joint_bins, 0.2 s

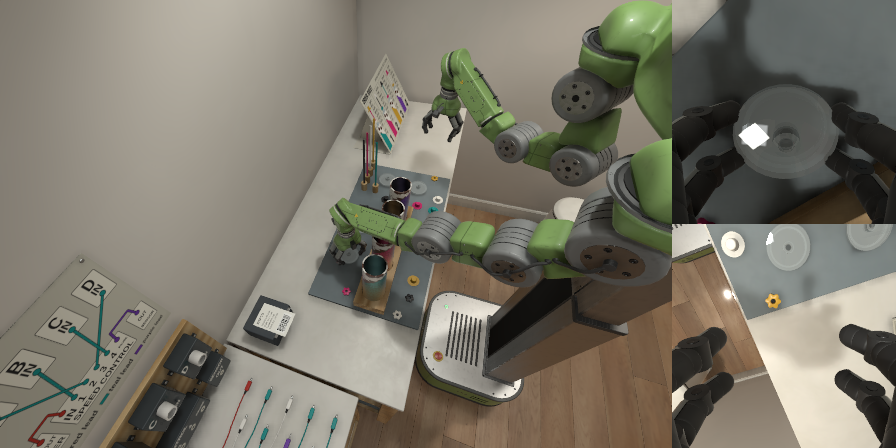R joints 40 -24 84 58 109 161 86, 379 -443 263, 0 0 -100, 96 -29 0, 77, tips 19 -47 146, 18 46 146, -18 46 146, -18 -47 147. L joints -17 33 18 24 27 -89 94, 591 37 32, 0 0 -100, -64 -77 0, 59, tips 19 38 146, 18 -37 146, -18 -35 146, -18 39 146. Torso joints 827. Base. Camera 359 565 1022, 27 -52 -81, -93 -35 -8

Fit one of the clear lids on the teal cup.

128 128 128 128 128 128 128 157 128 128 128 128 128 128 128 128 128 128 128 128 128 121 138 131 131 120 131 90 128 128 128 128 128 128 128 128 128 128 128 128 128 128 128 128
